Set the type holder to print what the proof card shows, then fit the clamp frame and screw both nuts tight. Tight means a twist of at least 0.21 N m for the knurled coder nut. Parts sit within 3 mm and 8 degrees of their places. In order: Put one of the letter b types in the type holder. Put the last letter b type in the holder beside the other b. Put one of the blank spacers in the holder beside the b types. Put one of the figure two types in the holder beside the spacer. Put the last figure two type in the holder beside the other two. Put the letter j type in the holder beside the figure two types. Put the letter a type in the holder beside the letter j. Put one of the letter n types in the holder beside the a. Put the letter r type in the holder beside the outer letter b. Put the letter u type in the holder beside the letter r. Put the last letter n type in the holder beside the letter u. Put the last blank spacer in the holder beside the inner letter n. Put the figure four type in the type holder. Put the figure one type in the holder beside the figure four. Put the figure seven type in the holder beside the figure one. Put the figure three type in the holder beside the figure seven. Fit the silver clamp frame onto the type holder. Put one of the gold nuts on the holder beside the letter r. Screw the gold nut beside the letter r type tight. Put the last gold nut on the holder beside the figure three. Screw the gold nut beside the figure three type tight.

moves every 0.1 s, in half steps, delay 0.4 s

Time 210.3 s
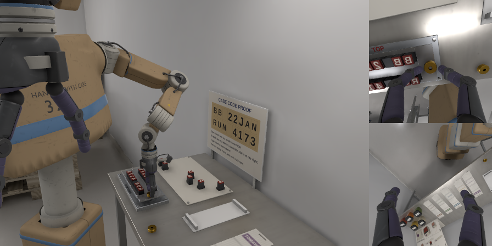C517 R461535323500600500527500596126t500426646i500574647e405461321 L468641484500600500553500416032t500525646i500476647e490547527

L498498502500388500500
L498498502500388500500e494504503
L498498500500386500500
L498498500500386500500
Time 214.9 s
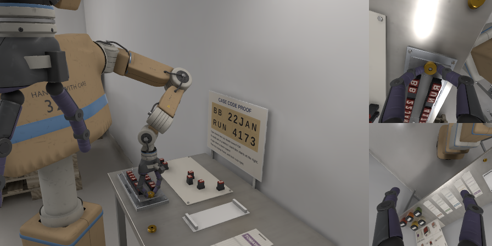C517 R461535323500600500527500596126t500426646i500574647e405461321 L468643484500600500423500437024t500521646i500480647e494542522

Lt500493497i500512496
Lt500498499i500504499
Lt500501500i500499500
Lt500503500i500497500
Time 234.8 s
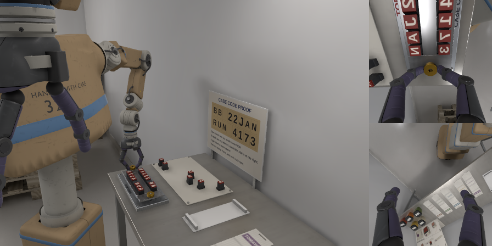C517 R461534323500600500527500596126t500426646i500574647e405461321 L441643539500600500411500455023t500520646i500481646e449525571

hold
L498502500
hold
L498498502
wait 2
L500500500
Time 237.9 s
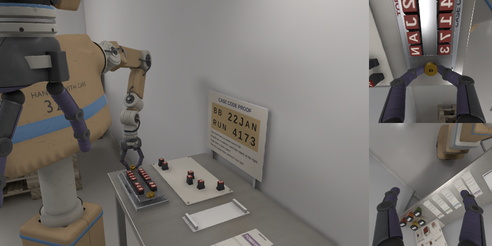C517 R461534323500600500527500596126t500426646i500574647e405461321 L441643539500600500411500455023t500521646i500481646e449525571

L497502496
hold
L495500497
L493498497
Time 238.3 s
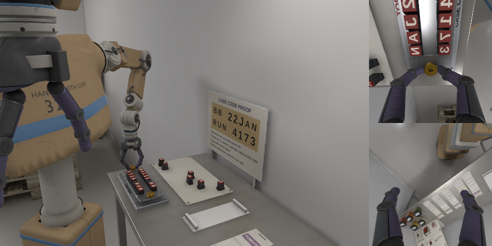C517 R461534323500600500527500596126t500426646i500574647e405461321 L441643539500600500411500455023t500521646i500481646e449525571

hold
L496500499
hold
L496502499
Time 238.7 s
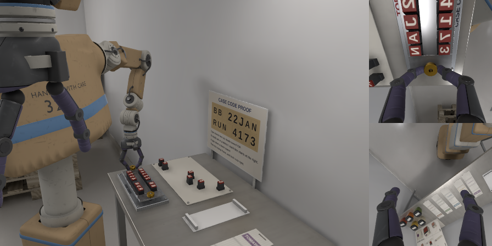C517 R461534323500600500527500596126t500426646i500574647e405461321 L441643539500600500411500455023t500520646i500481646e449525571

hold
L493498497
L494496499
L494498501
L496500501
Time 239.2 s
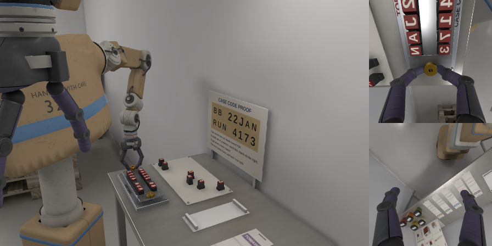C517 R461534323500600500527500596126t500426646i500574647e405461321 L441643539500600500411500455023t500520646i500481646e449525571

L496502501
hold
hold
L492498502
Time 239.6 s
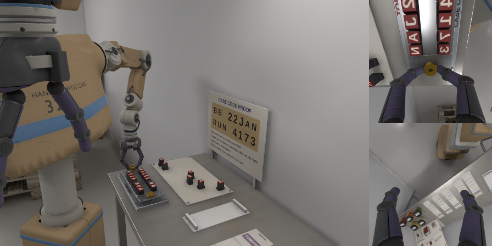C517 R461534323500600500527500596126t500426646i500574647e405461321 L441643539500600500411500455023t500520646i500481646e449525571

hold
L490498502
L493496504
L494496503
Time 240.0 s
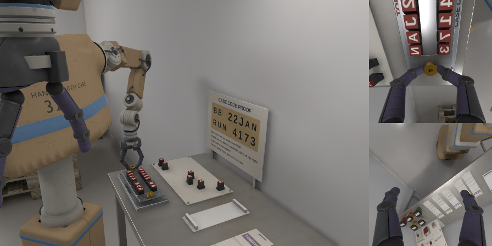C517 R461535323500600500527500596126t500426646i500574647e405461321 L441643539500600500411500455023t500520646i500481646e448525571

L496498503
L496500503
L496502501
L498502500
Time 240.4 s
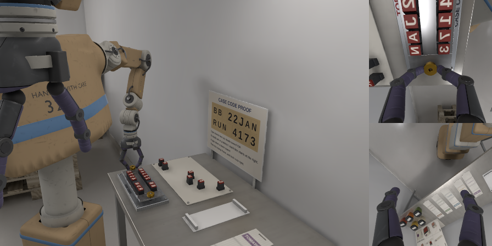C517 R461535323500600500527500596126t500426646i500574647e405461321 L441642539500600499411500455023t500520646i500481646e448525571

L496502503
L495500505
L495496505
L498498502
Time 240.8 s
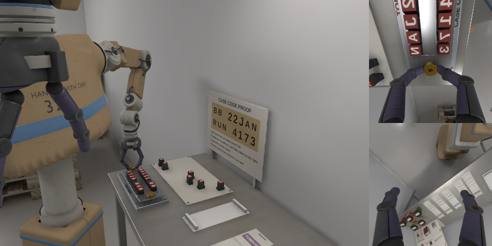C517 R461535323500600500527500596126t500426646i500574647e405461321 L441643539500600500411500455023t500520646i500481646e449525571

hold
L498500502
L498502500
hold
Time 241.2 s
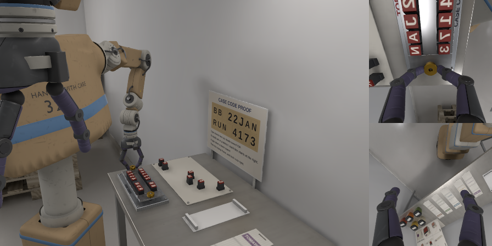C517 R461535323500600500527500596126t500426646i500574647e405461321 L441643539500600499411500455023t500520646i500481646e448525571

L498502502
L499500506
L499498506
L500500500
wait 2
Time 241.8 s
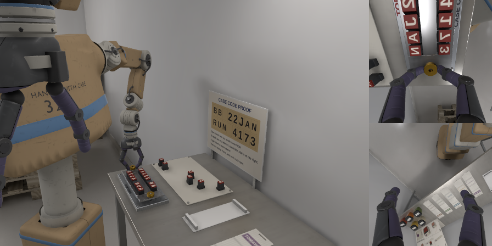C517 R461535323500600500527500596126t500426646i500574647e405461321 L441643539500600499411500455023t500520646i500481646e448525571

L498502500
hold
L498500502
L502498502t500483494i500522491
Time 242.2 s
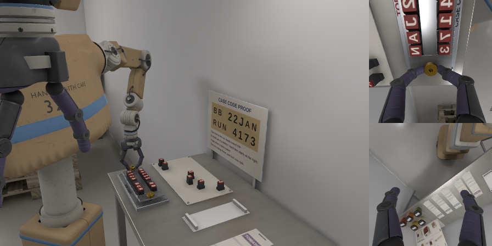C517 R461534323500600500527500596126t500426646i500574647e405461321 L441643539500600500411500455023t500521646i500481646e449525571

L503498504
L503496504
L502494502
L502498500
L502500498
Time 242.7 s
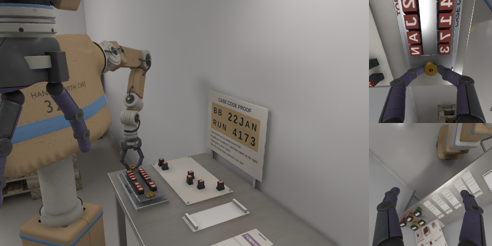C517 R461535323500600500527500596126t500426646i500574647e405461321 L441643539500600500411499455023t500521646i500481646e449525571

L502500498
L500502498
hold
L502500500
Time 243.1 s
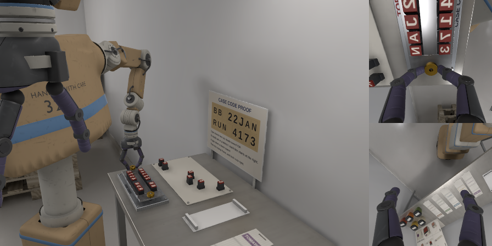C517 R461534323500600500527500596126t500426646i500574647e405461321 L441642539499600500411499455023t500521646i500482646e449525571

L506498497
L504498497
L500498498
L500500498
L500502498
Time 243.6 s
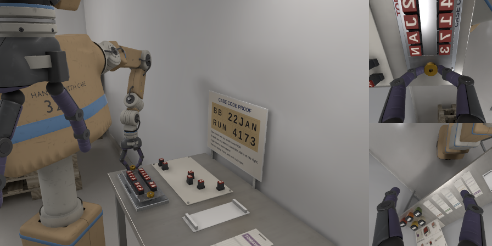C517 R461535323500600500527500596126t500426646i500574647e405461321 L441643539499600500411499455023t500521646i500481646e449525571

hold
L498502498
L500500498
L501498496
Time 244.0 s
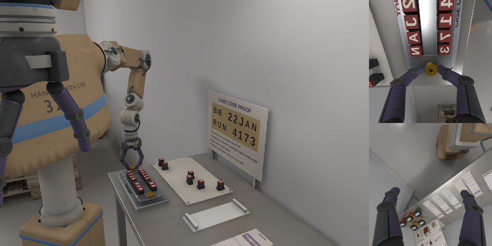C517 R461534323500600500527500596126t500426646i500574647e405461321 L441643539500600500411499455023t500521646i500481646e449525571

L499498496
hold
L500500498
hold
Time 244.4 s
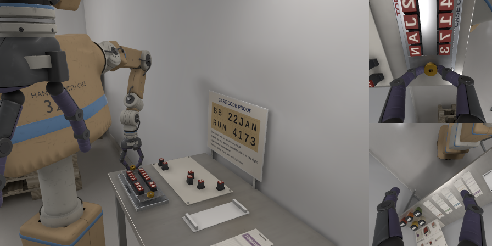C517 R461535323500600500527500596126t500426646i500574647e405461321 L441643539500600500411500455023t500521646i500481646e449525571

hold
L500500498500522500500t500484494i500521492
L498500498500550500500t500486494i500518493
L497500496500578498500t500487495i500517494
L500500498500600498500t500488495i500516494
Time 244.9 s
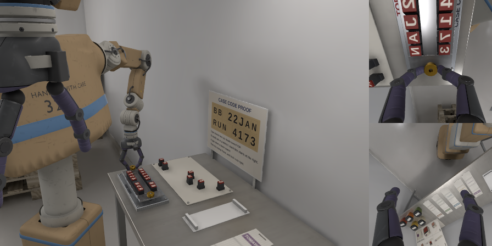C517 R461534323500600500527500596126t500426646i500574647e405461321 L441643539500600500411500455023t500521646i500481646e449525571

L500500498500612500500t500488496i500515495
L500500498500614500500t500489496
L498500498500616500500i500514495
L500500498500612500500
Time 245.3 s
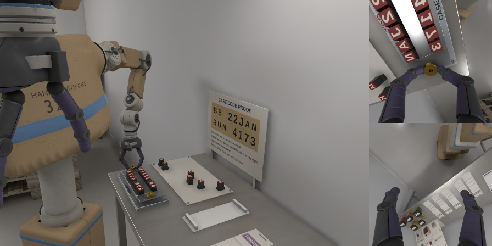C517 R461534323500600500527500596126t500426646i500574647e405461321 L441643538500600500400500508023t500521646i500481646e449525571

L500500498500614500500
L498500498500616500500i500513496
L498500498500616500500
L500500498498614500500
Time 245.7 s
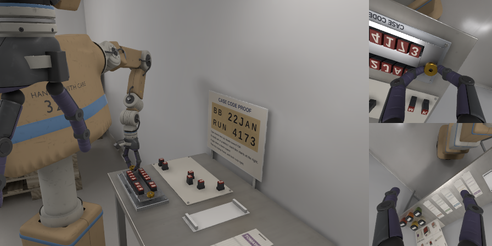C517 R461535323500600500527500596126t500426646i500574647e405461321 L441643538500600500439500579023t500521646i500481646e449525571

L500500498498614500500t500490497
L500500498500616498500
L500500498500614498500
L500500498500612498500
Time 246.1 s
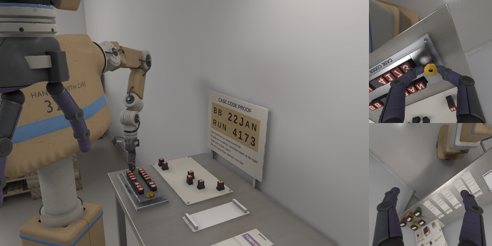C517 R461534323500600500527500596126t500426646i500574647e405461321 L441643538500600500508500600023t500521646i500481646e449525571

L500500498500614500500
L500500498500614500500
L500500498500614498500
L500500498500616498500
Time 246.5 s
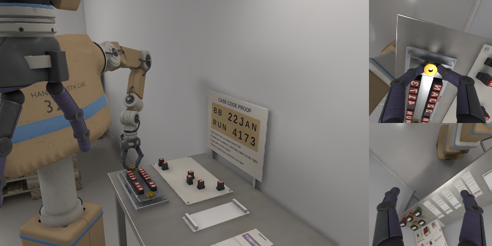C517 R461534323500600500527500596126t500426646i500574647e405461321 L441643538500600500586500551023t500521646i500480646e449525571

L500500498500612500500
L500500498500616500500
L500500498498614500500
L500500498498612498500
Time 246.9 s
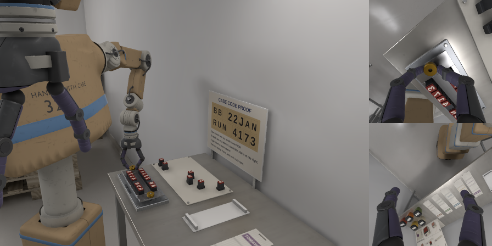C517 R461535323500600500527500596126t500426646i500574647e405461321 L441643539500600500595500470023t500520645i500480646e449525571

L500500498500614498500
L500500498500608498500
L500500498500566500500
L500500498500526500500
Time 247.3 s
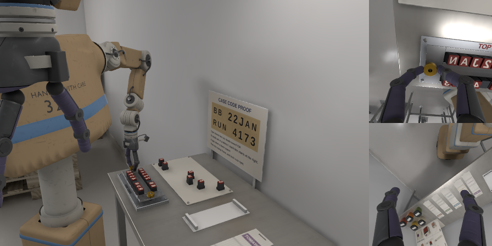C517 R461534323500600500527500596126t500426646i500574647e405461321 L441643538499600500550500413023t500520645i500480646e449525571

hold
hold
L500494498t500493498i500511497
L500490498498492500500t500498499i500504499
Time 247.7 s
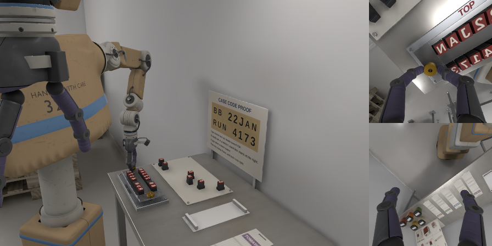C517 R461534323500600500527500596126t500426646i500574647e405461321 L441643538500600500490500400023t500520645i500480646e449525571

L500492498500452500500t500501500i500499500
L498494498500410500500t500503500i500497500
L496496499500390500500
L496496499500382500500
L498498498500384500500
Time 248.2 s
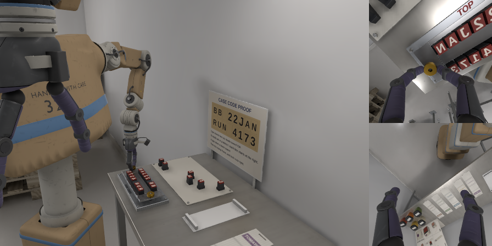C517 R461534323500600500527500596126t500426646i500574647e405461321 L441642538500600500498500400025t500521646i500479647e448525571

L498498498500384500500
L498498500502384500500
L498498500502384500500
L498498498500386500500
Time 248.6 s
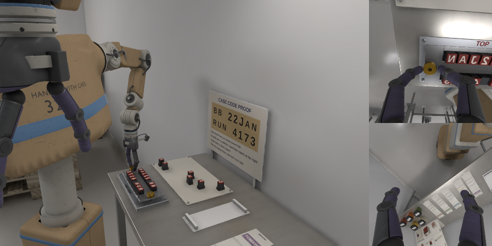C517 R461534323500600500527500596126t500426646i500574647e405461321 L441642538500600500571500430031t500524646i500476647e448524571

L498498498500386500500
L496498501500384500500t500501500
L496498501500386500500
L498496500500382500500
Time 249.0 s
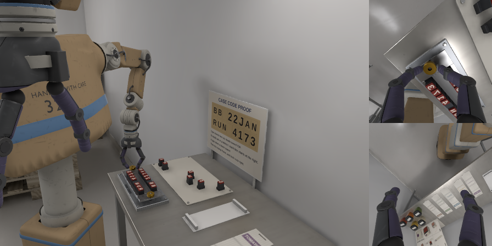C517 R461534323500600500527500596126t500426646i500574647e405461321 L441642538500600500600500509031t500524646i500476647e448525571

L500496498500384500500
L498498498500386500500
L496498499500386500500
L498498498500382500500
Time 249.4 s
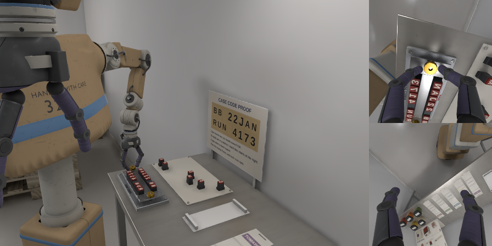C517 R461534323500600500527500596126t500426646i500574647e405461321 L441642538500600500557500582032t500524646i500476647e448524571

L498498500500386500500
L498498500500384500500
L498498500500382500500
L498498498500384500500
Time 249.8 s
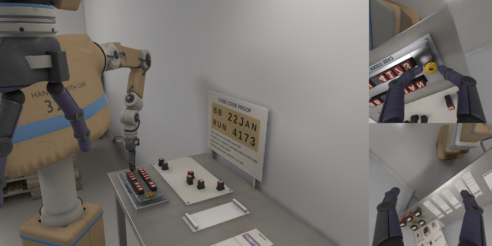C517 R461534323500600500527500596126t500426646i500574647e405461321 L441642538500600500474500597031t500525646i500477647e448525571

L498498498500382500500i500499500
L498496498500384500500
L498496500500386500500
L498498500500386500500
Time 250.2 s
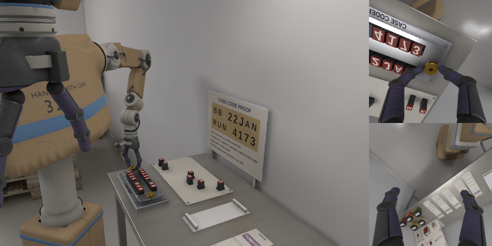C517 R461534323500600500527500596126t500426646i500574647e405461321 L441642538500600500415500552031t500525646i500477647e448524571

L498500500500388500500
L498504498500408500500
L498506498502434498500
L498504500502466498500
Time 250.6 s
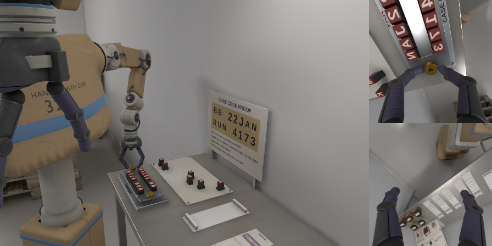C517 R461534323500600500527500596126t500426646i500574647e405461321 L441642538499600500405499468032t500525646i500476647e448524571

hold
L498498498
hold
Lt500496500i500506500
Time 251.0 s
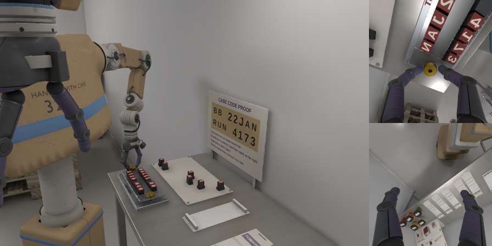C517 R461534323500600500527500596126t500426646i500574647e405461321 L441643538500600500449500414032t500525646i500476647e448526571

hold
Lt500496500i500506499
Lt500499500i500504499
Lt500495498i500509497
Lt500491497i500514495
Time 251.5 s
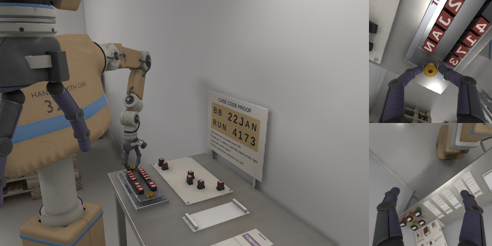C517 R461534323500600500527500596126t500426646i500574647e405461321 L441643538500600500451500413028t500523646i500478647e448526571

L498496498500508500500i500516494
L498496498500546500500t500490497
L498496498500588500500
L496496499500608500500
L498496498500610500500
L498496500500612500500
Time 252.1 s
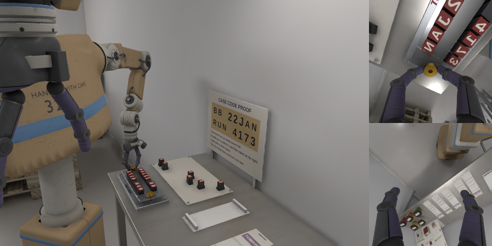C517 R461534323500600500527500596126t500426646i500574647e405461321 L441643538500600500444500417024t500521646i500480647e448526571

L498496500500610500500
L498496500500612500500
L498496500500612500500
L500496500500610500500
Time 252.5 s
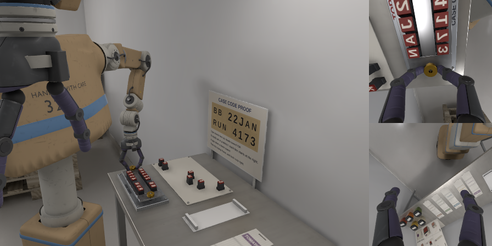C517 R461534323500600500527500596126t500426646i500574647e405461321 L441643538500600500402500481024t500521646i500480647e448526571

L498496498500614500500
L498496498500612498500
L498496498500610498500
L498496498500612500500
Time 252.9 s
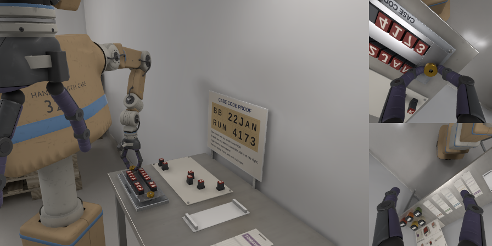C517 R461534323500600500527500596126t500426646i500574647e405461321 L441643538500600500414500551023t500521646i500481647e448526571

L500496498500612500500
L498496498500610500500
L500496498500606498500
L500496498500582498500
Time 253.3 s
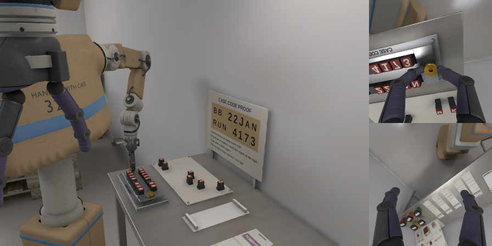C517 R461534323500600500527500596126t500426646i500574647e405461321 L441643538500600499481501598024t500521646i500481646e448526571

L500496498500552500500
L500496498500540500500
L500496498500536498500
L500496498500538498500
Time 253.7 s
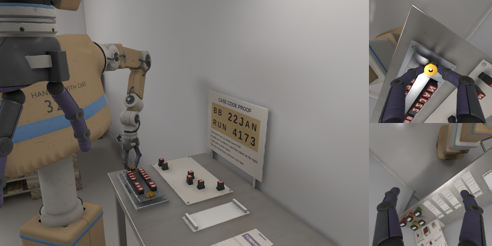C517 R461534323500600500527500596126t500426646i500574647e405461321 L441643538500600499565501576024t500521646i500481646e448526571

L500496498500538500500
L500496498500536500500
L500496498500536498500
L498496498500536498500
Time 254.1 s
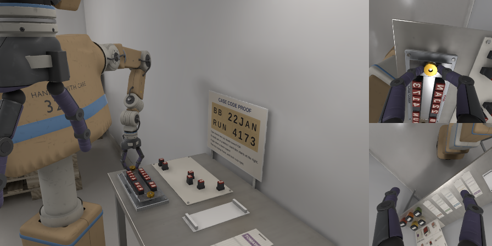C517 R461534323500600500527500596126t500426646i500574647e405461321 L441643538500600499585500552024t500521646i500480647e448526571

L498496498500536500500
L498496498500536500500
L500496498500540500500
L500496498500568500500
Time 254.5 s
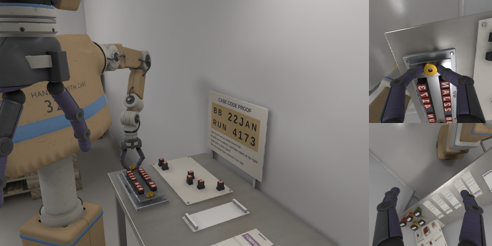C517 R461534323500600500527500596126t500426646i500574647e405461321 L441643538500600499596500527024t500520646i500480647e448526571

L498496498500590498500
L498496498500578498500
L498494498500554500500
L498496498500540500500
